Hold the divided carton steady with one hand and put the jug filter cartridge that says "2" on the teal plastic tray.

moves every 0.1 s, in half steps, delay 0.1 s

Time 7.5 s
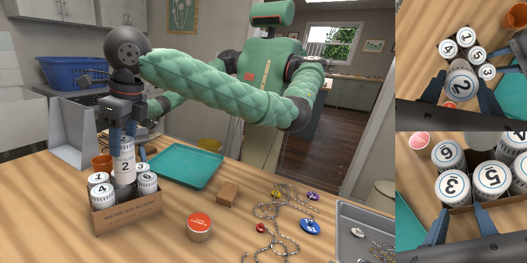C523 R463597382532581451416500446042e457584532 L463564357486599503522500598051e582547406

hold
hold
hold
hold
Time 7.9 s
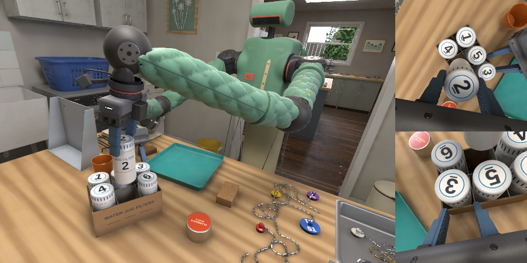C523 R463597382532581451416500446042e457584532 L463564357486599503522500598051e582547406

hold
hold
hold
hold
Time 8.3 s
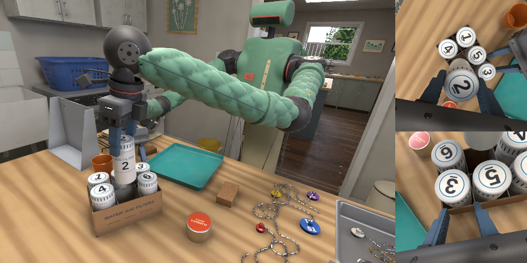C523 R463597382532581451416500446042e457584532 L463564357486599503522500598051e582547406

hold
hold
hold
hold
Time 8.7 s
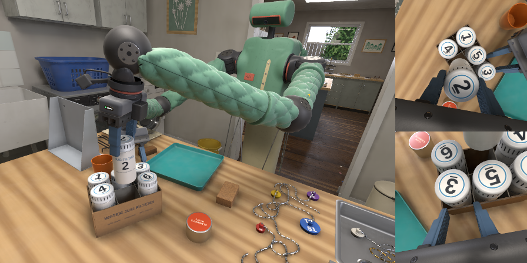C523 R463597382532581451416500446042e457584532 L463564357486599503522500598051e582547406

hold
hold
hold
hold
hold
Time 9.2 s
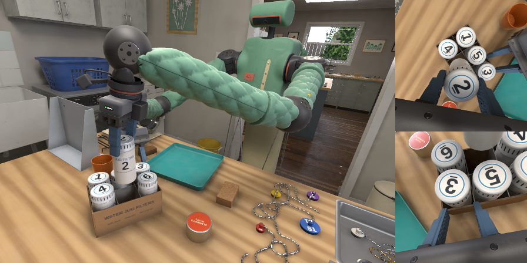C523 R463597382532581451416500446042e457584532 L463564357486599503522500598051e582547406

hold
hold
hold
hold
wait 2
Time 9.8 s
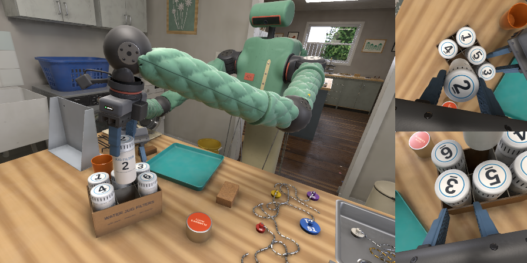C523 R463597382532581451416500446042e457584532 L463564357486599503522500598051e582547406

hold
hold
hold
hold
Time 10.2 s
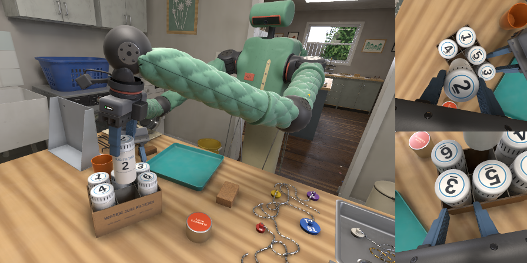C523 R463597382532581451416500446042e457584532 L463564357486599503522500598051e582547406

hold
hold
hold
hold
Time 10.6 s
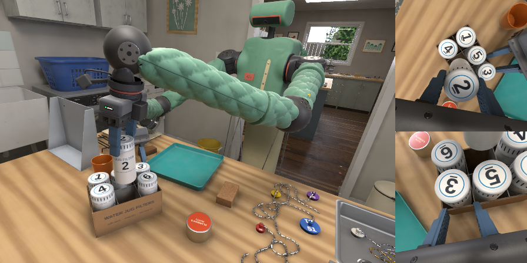C523 R463597382532581451416500446042e457584532 L463564357486599503522500598051e582547406

hold
hold
hold
hold
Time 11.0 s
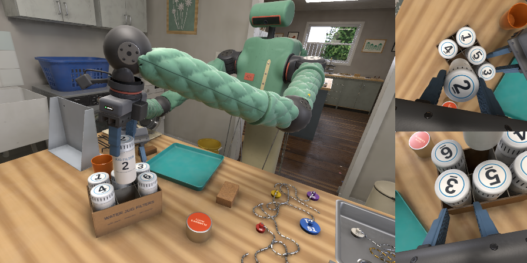C523 R463597382532581451416500446042e457584532 L463564357486599503522500598051e582547406

hold
hold
hold
hold
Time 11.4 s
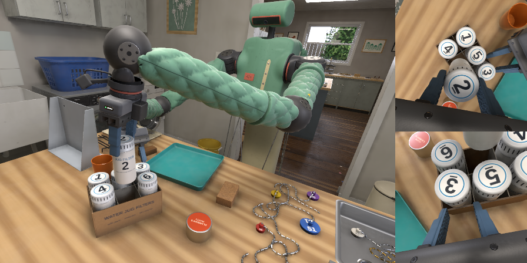C523 R463597382532581451416500446042e457584532 L463564357486599503522500598051e582547406

hold
hold
hold
hold
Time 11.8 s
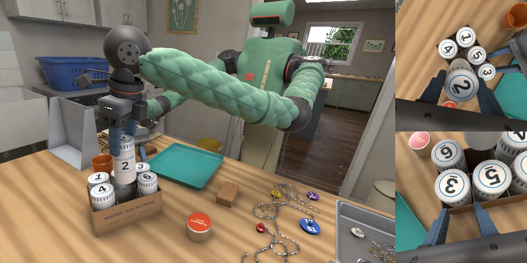C523 R463597382532581451416500446042e457584532 L463564357486599503522500598051e582547406

hold
hold
hold
hold
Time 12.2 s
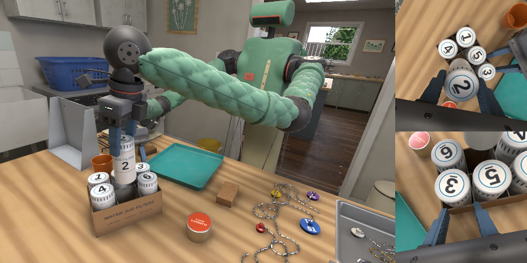C523 R463597382532581451416500446042e457584532 L463564357486599503522500598051e582547406

hold
hold
hold
L515494524
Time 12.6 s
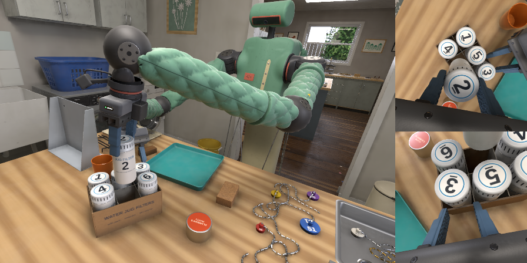C523 R463597382532581451416500446042e457584532 L463564357486599503522500598051e582547406

L527492549
L542492570e540534487
L549494583e558514474
L554498594e573494465
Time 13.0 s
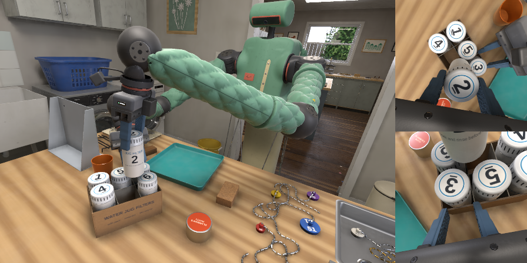C523 R463597382532581451416500446042e457584532 L467563364486599502522501598051e589553403

L556504600e579478463
L557510602e571488472
L555516598e556504482
L553526600e553502485
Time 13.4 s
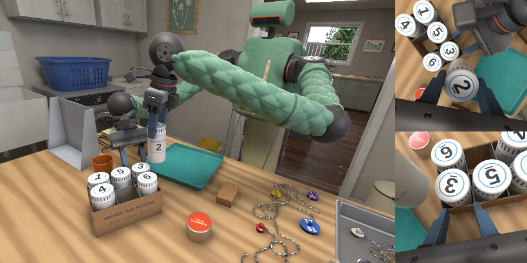C523 R463597382531581451416500446042e457584532 L479564386485599502522501598051e607551395

R503502500 L553530595e546510489
L553540592e539528497
L547550584
L539556573
